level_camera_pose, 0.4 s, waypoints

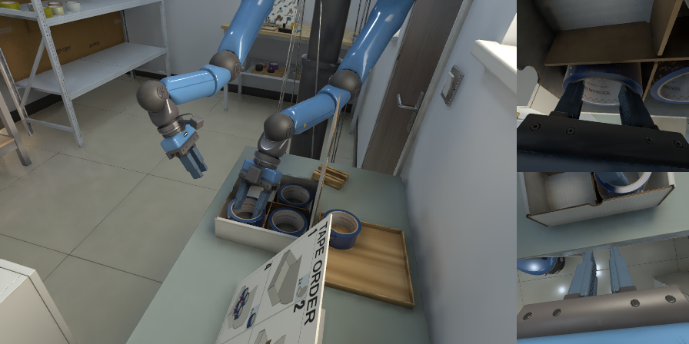R -127 504 685, 48 87 -13, -26 0 -97, 22. L 10 553 593, -30 85 -44, 82 0 -57, 49. Base. Camera 607, 4 59 81, 100 -7 0
R468626421548587487474500403022 L502638398470585456582500443049 B500500500

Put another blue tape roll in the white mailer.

L502640398470585456582500443052
